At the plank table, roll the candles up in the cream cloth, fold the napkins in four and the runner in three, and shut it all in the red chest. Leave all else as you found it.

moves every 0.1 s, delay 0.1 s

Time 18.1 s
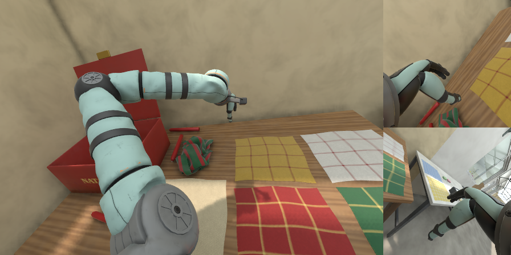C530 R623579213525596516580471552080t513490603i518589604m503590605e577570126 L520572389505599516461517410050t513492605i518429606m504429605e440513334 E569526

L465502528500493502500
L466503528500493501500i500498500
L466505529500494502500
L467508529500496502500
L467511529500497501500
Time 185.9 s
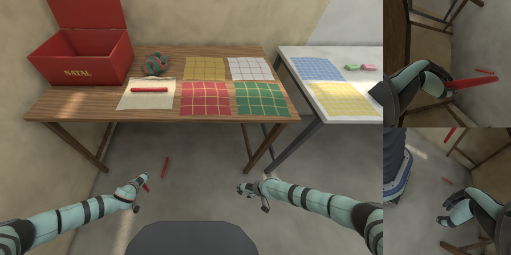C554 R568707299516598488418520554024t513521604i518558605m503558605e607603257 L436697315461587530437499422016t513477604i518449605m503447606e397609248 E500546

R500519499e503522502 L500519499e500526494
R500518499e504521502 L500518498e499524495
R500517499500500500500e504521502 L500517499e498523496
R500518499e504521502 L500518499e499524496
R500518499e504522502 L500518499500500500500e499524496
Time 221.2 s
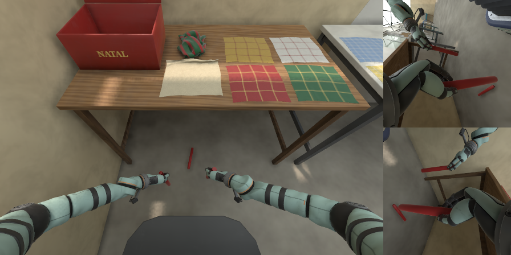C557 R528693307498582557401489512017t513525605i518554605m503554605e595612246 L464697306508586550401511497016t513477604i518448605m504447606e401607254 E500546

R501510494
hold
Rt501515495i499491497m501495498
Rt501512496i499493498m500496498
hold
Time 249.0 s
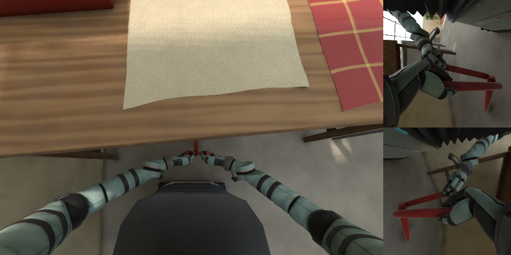C577 R520691263472582551405469498017t513525604i518554605m504555605e588607209 L496693264530580552405527513016t513476604i517448605m503446606e418609221 E500546

R500488504 L501489504502500499500
R500488504501500501500 L500489504
R500489504501500501500 L500489504
R500490505502500500500 L501489504501500499500
R500490505 L501490504502500499500
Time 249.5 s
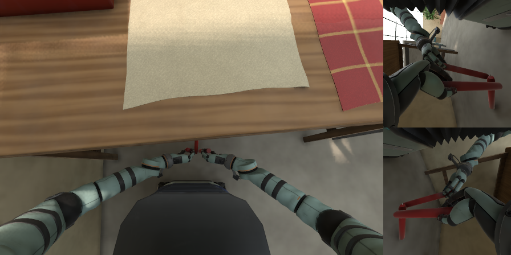C577 R520686266472580552405469496017t513525604i518554605m504555605e592605210 L496688266530579553405527514016t513476604i517448605m503446606e415608222 E500546

R500492503501500501500 L500492504
R500494502 L500494503
R500495502 L500495502
hold
Lt503487496
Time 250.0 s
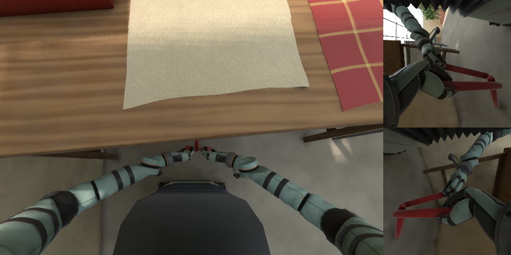C577 R520683268472580553405469496017t513525604i518554605m504555605e594605211 L496685268530578554405527514016t513476604i517448605m503446606e413607222 E500546

hold
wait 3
L501499499
hold
hold
hold
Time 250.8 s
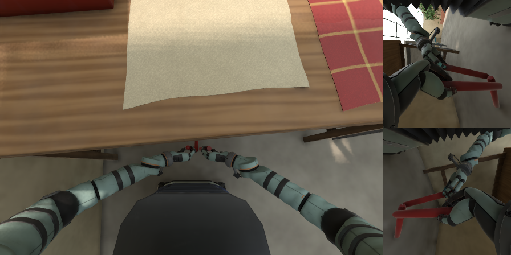C577 R520683268472580553405469496017t513525604i518554605m504555605e594605211 L497685268530578554405527514016t513476604i517448605m503446606e414607222 E500546

R500497500 L500497501
R500496501501500500500 L500496501501500500500
R500494502 L500495502
R500493503501500501500 L500494503
R500492504 L500493504501500499500
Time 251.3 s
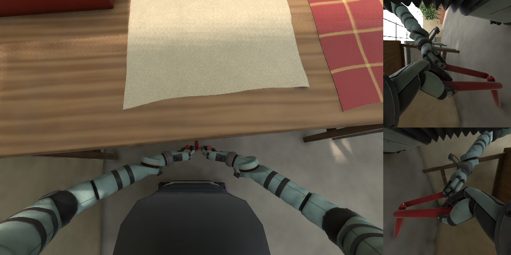C577 R520682269472579554405470496017t513525604i518554605m504555605e595604211 L497683269530578555405526514016t513476604i517448605m503446606e413607223 E500546

R500492505502500501500 L500492505502500499500
R500492506 L501491506t502487497i500507498m501510496
R500491506501500500500 L501491506501500499500
R500491506502500500500 L500492506502500499500
R501492506 L501492506
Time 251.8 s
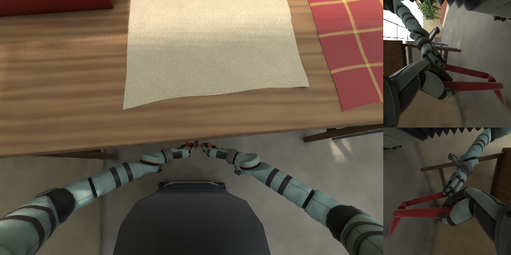C577 R520678272473578556405470495017t513525604i518554605m504555605e597603213 L497680272530576557405526515016t512476604i517449605m503446606e411606224 E500546

R500492505501500501500 L501492506501500500500
R500493506501500501500 L500493506502500500500
R500493506502500500500 L500493506
R500493506 L501493506502500499500
R500493507502500501500 L501494506
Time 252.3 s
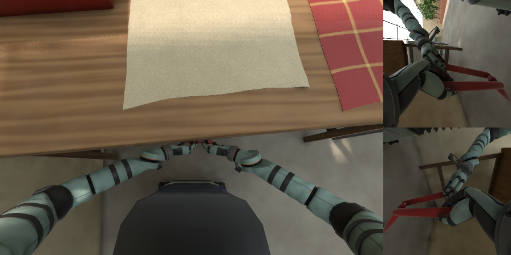C577 R521675275473577558405470495017t513525604i518554605m504555605e598602215 L497676276530575559405526516016t512476604i517449605m504446606e411605226 E500546

R500493507 L500494507
R500494507501500500500 L500493507502500500500
R501494507502500500500 L501494507
R500494506 L501495506501500499500
R500495505 L500495505
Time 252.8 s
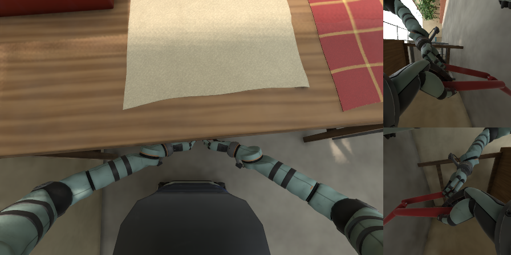C577 R521672280473575560405470494017t513525604i518554605m504555605e599601218 L497674280530574561405525516016t511476604i517449605m504446606e410605229 E500546

R500496503 L500496503501500499500t504486496
R500497502501500500500 L501497502
hold
hold
hold
R500498500 L500498501
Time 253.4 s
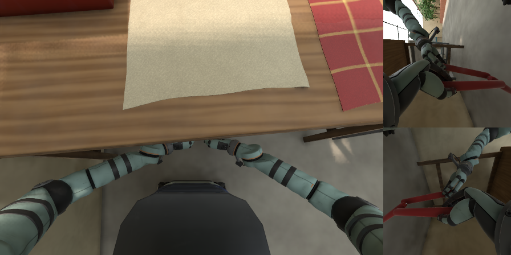C577 R521672281473575561405471494017t513525604i518554605m504555605e599601218 L498674281530573561405526516016t512476604i517449605m504446606e410604229 E500546

R500498501 L500497502
R500497502 L500497503501501500500
R500496503501500501500 L500497504
R500496504 L500496504501500499500
R500496504502499500500 L500496505
